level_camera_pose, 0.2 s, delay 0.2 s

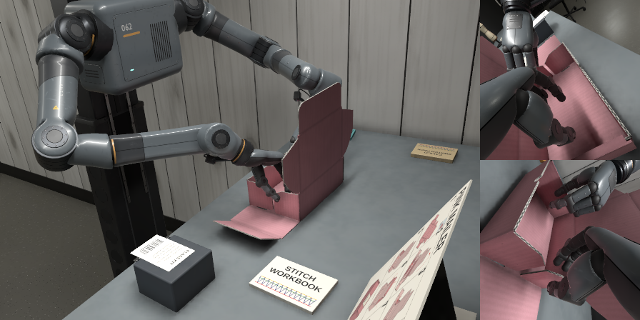R 59 556 971, 39 87 -30, 78 -13 62, 27, tips 17 25 123, 25 68 124, 6 69 124, -15 70 121. L 130 554 1124, -1 100 1, 58 0 81, 28, tips 17 -16 124, 26 -77 125, 6 -44 74, -13 -40 66. Base. Camera 627, -4 43 90, 100 8 0
R515639493539587470578487562027t500500500i500500500m500500500r500500500 L532638531499600501558500581028t500500500i500500500m500500500r500500500 B500500500

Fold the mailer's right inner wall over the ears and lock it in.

R511625492537589474576488563031t500498500i500502500m500502500r500501500 L531649531499600501558500581029r500500501
